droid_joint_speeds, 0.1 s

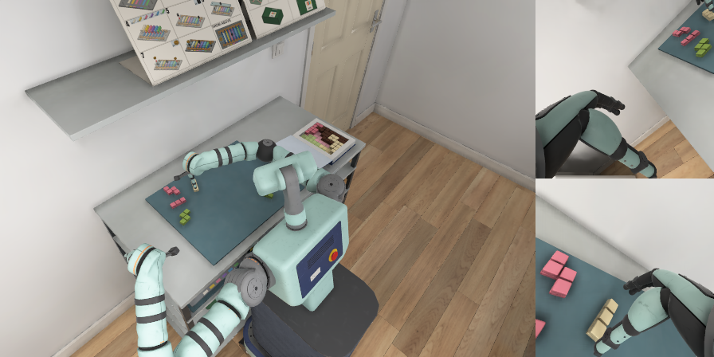R joints 109 23 -70 71 97 -122 134, 633 23 61, -1 0 -100, 90 -44 -1, 81, tips 13 -8 104, 18 85 105, 3 87 105. L joints -28 84 89 128 138 -118 74, 338 420 196, 0 0 -100, -100 -10 0, 81, tips 13 10 103, 18 -89 104, 3 -90 105. Torso joints 134. Base. Camera -238 533 1134, 44 -51 -74, -73 -68 3

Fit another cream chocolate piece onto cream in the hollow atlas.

[0.00, 0.02, 0.00, 0.04, 0.02, -0.02, 0.02, 0.00, 0.000, 0.000, 0.000, 0.000, 0.000, 0.000, 0.000, 0.000, 0.000, 0.00, 0.00, 0.01, 0.00, 0.00, 0.00, 0.00, 0.00, 0.000, 0.000, 0.000, 0.000, 0.000, 0.000, 0.000, 0.000, 0.000, 0.000, 0.000, 0.000, 0.00]
